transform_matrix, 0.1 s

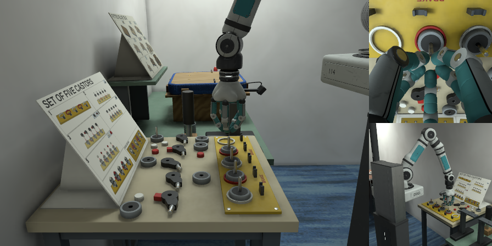R 417 -172 95, 1 0 -100, 90 43 1, 14, tips 0 -16 146, 14 -5 146, 9 12 147, -9 12 147, -14 -5 146. Base. Camera 662 682 399, -12 -94 -31, -99 13 -4
matrix: -0.430 0.903 0.006 0.417 0.903 0.429 0.002 -0.172 -0.001 0.006 -1.000 0.095; gripper: 0.014; thumb: 0.000 -0.016 0.146; index: 0.014 -0.005 0.146; middle: 0.009 0.012 0.147; ring: -0.009 0.012 0.147; little: -0.014 -0.005 0.146
base: 0.000 0.000 0.000

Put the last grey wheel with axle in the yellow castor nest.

matrix: -0.430 0.903 0.002 0.440 0.903 0.430 0.003 -0.189 0.002 0.004 -1.000 0.107; gripper: 0.024; thumb: 0.000 -0.020 0.146; index: 0.019 -0.006 0.146; middle: 0.012 0.017 0.147; ring: -0.012 0.016 0.147; little: -0.019 -0.006 0.146
